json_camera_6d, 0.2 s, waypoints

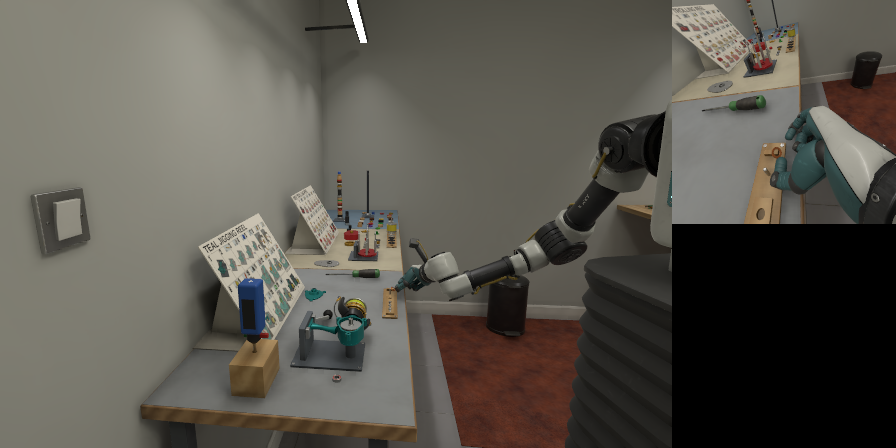R 201 208 1283, -68 62 40, 35 -20 91, 16, tips 17 25 106, 17 69 107, 6 43 74, -9 40 66, -21 39 59. Base. Camera 1300, -2 -98 -21
{"arm": {"position": [0.201, 0.208, 1.283], "rotation": [-0.643, -0.761, 0.078, 0.353, -0.204, 0.913], "gripper": 0.016, "thumb": [0.017, 0.025, 0.106], "index": [0.017, 0.069, 0.107], "middle": [0.006, 0.043, 0.074], "ring": [-0.009, 0.040, 0.066], "little": [-0.021, 0.039, 0.059]}, "base": [0.000, 0.000, 0.000]}

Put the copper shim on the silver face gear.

{"arm": {"position": [0.189, 0.219, 1.288], "rotation": [-0.665, -0.738, 0.116, 0.377, -0.198, 0.905], "gripper": 0.016, "thumb": [0.017, 0.025, 0.106], "index": [0.017, 0.069, 0.107], "middle": [0.006, 0.043, 0.074], "ring": [-0.009, 0.039, 0.065], "little": [-0.021, 0.039, 0.058]}, "base": [0.000, 0.000, 0.000]}
